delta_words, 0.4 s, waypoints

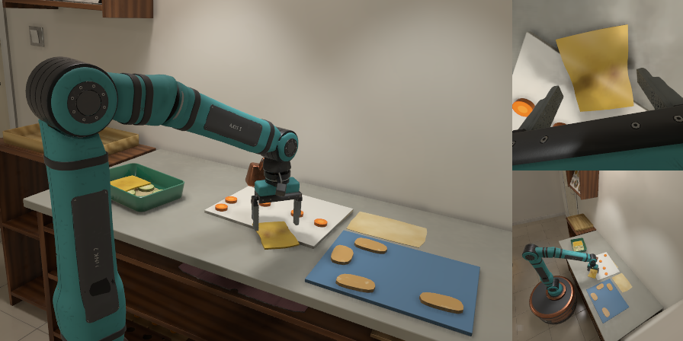R 92 555 1156, 6 100 2, -95 6 -30, 104. Camera 600, 2 33 94, 100 -7 0

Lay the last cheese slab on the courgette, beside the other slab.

R left 2 down 24 cw 2 tipright 1 close 5
